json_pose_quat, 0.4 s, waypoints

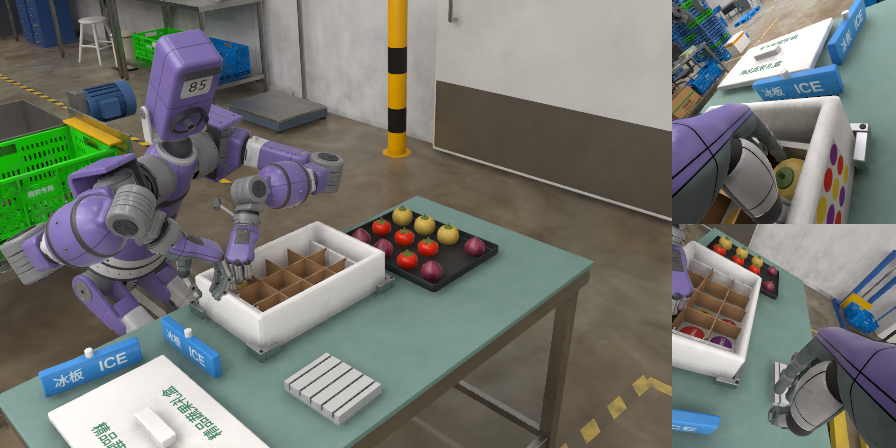R 479 -391 232, 0 0 -100, 62 78 0, 14, tips 15 32 124, 21 62 125, 4 62 125, -13 62 122. L 352 -129 61, -4 -3 -100, -38 93 -1, 31, tips 13 -13 124, 16 -75 126, 6 -45 63, -10 -43 56. Base. Camera 1194 -1212 905, -42 79 -46, 89 45 -4
{"right": {"position": [0.479, -0.391, 0.232], "rotation": [0.001, -0.330, -0.944, -0.001], "gripper": 0.014, "thumb": [0.015, 0.032, 0.124], "index": [0.021, 0.062, 0.125], "middle": [0.004, 0.062, 0.125], "ring": [-0.013, 0.062, 0.122]}, "left": {"position": [0.352, -0.129, 0.061], "rotation": [0.025, 0.192, -0.981, 0.012], "gripper": 0.031, "thumb": [0.013, -0.013, 0.124], "index": [0.016, -0.075, 0.126], "middle": [0.006, -0.045, 0.063], "ring": [-0.010, -0.043, 0.056]}, "base": [0.000, 0.000, 0.000]}

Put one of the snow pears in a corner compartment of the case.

{"right": {"rotation": [0.000, -0.325, -0.946, -0.003], "gripper": 0.015}, "left": {"position": [0.353, -0.128, 0.104], "rotation": [0.025, 0.194, -0.981, 0.009], "gripper": 0.033, "thumb": [0.014, -0.013, 0.124], "index": [0.016, -0.077, 0.126], "ring": [-0.010, -0.042, 0.057]}}
